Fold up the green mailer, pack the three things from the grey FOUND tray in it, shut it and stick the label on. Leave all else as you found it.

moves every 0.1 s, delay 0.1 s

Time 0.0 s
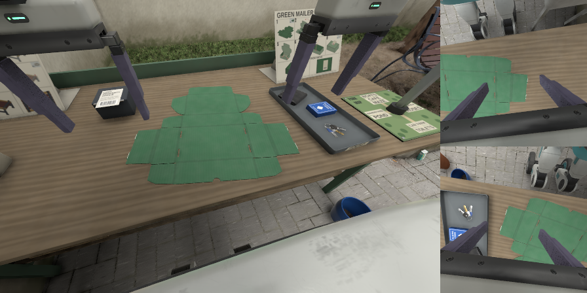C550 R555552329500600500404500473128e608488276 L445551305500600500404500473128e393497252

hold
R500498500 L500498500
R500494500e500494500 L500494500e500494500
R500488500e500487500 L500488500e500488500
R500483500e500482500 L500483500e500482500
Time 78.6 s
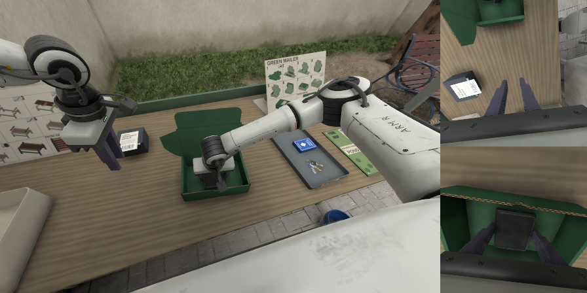C550 R493643324496597524401500485099e564548318 L426592308483598497516500401030e390505255

hold
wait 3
R500496500
R500490500
R500479500
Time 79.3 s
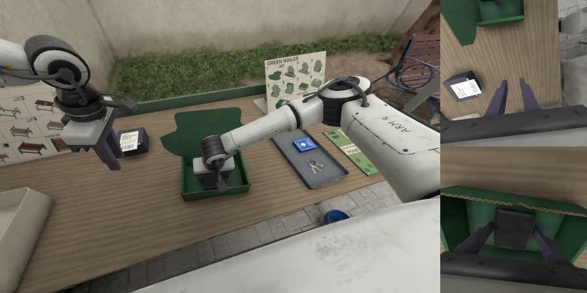C550 R493641324496597524401500485102e565547318 L426592308483598497516500401030e390505255

R501467500
R505459500497501500497
R514458499493504500500
R529467499486510500500
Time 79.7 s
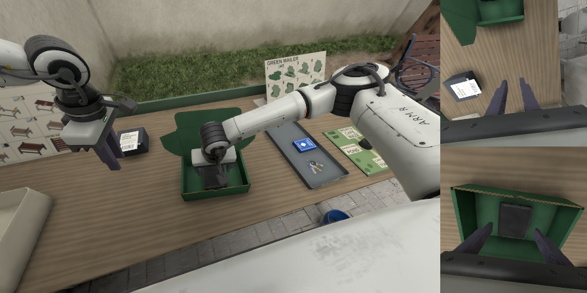C550 R495626324496598521401499486102e571538318 L426592308483598497516500401030e391505255

R545480498478515500500
R556490499476519500487
R560496498480520500500
R561498497487521500500
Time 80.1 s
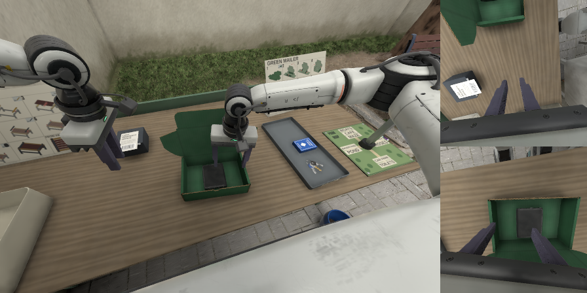C550 R515618324497600492401498511087e592537311 L426592308483598497516500401030e390505255

R561499499495521499500
R560501504500521498500e547498467
R558503512502521498500e540498467
R555504521502520498500e531500471
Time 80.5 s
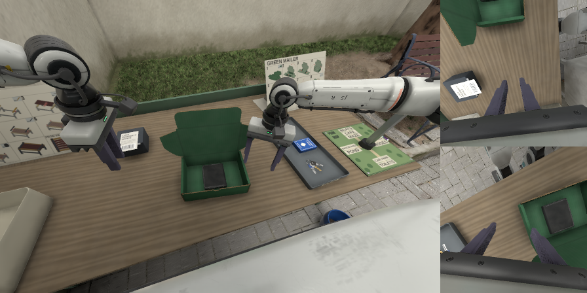C550 R545619326493599488411499545087e613538297 L426593308483598497516500401030e390506256

R553506529502520497500e522502478
R551507535503520497500e514501485
R551507537503519497500e509500490
R551508538503519497500
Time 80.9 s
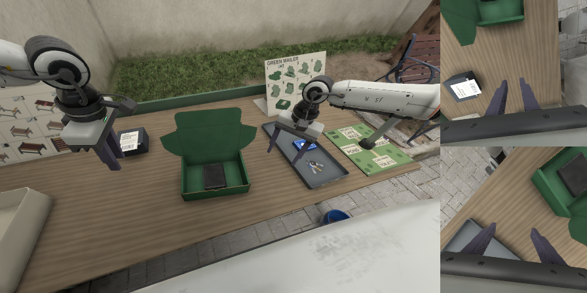C550 R565621338493599492426500567087e620538289 L426592308483598497516500401030e390505255

R550509538502519497500
R550509537502520497500
R550509538502520496500
R546510535502518496500
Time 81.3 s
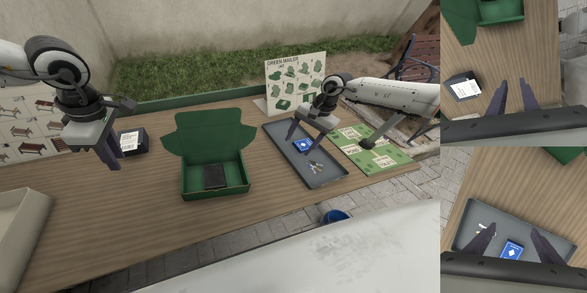C550 R587625354495600496449501586087e619539291 L426592308483598497516500401030e390505255

R540509531502515497500
R531506524502512497500
R520504517502508498500
R509502509
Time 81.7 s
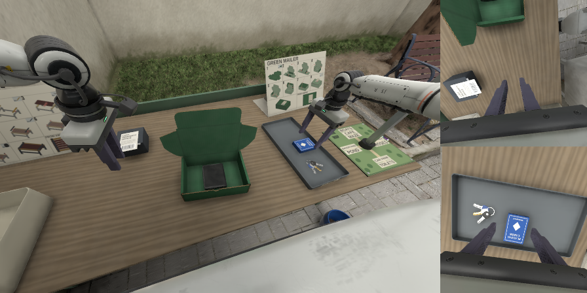C550 R603628366499600499469501595087e615541295 L426592308483598497516500401030e390505255

R503501504501501499500
R500500501
hold
hold
